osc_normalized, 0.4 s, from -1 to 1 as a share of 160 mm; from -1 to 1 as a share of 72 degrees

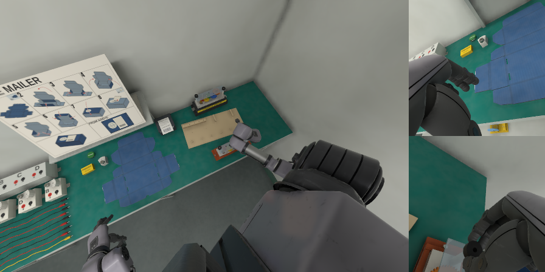R 190 -460 911, 1 1 -100, -59 -80 -1, 18, tips 15 30 124, 22 63 125, 5 62 125, -12 41 57, -27 38 52. L 381 347 1005, 0 0 -100, -100 0 0, 96, tips 15 12 123, 26 -105 124, 5 -106 125, -16 -106 122, -40 -102 103. Base. Camera 198 -42 1729, 24 -27 -93, -74 -67 0

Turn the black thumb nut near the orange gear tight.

[0.003, -0.002, 0.002, -0.004, 0.000, 0.068, 0.57, -0.003, -0.056, 0.013, 0.001, 0.039, 0.009, 0.000, 0.038, 0.011, -0.001, 0.000, 0.007, 0.000, 0.000, 0.000, 0.000, 0.000, 0.000, 0.000, 0.000, 0.000, -1.00, 0.000, 0.000, 0.000, 0.000, 0.000, 0.000, 0.000, 0.000, 0.000, 0.000, 0.000, 0.000, 0.000, 0.000, 0.000, 0.000, 0.000, 0.000]
